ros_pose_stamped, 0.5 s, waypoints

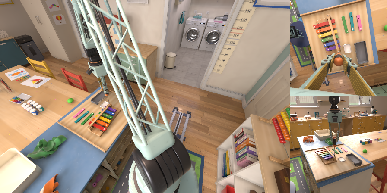R 655 -381 1013, 0 0 -100, 93 -37 0, 32. Camera 17 136 1648, 32 -65 -69, -90 -44 0
pose: {position: {x: 0.6549, y: -0.3806, z: 1.0127}, orientation: {x: -0.828, y: -0.561, z: 0.001, w: 0.000}}
gripper: {position: 0.0321}

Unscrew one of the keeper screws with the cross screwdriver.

pose: {position: {x: 0.6565, y: -0.3836, z: 1.0133}, orientation: {x: -0.982, y: -0.189, z: -0.002, w: 0.000}}
gripper: {position: 0.0004}
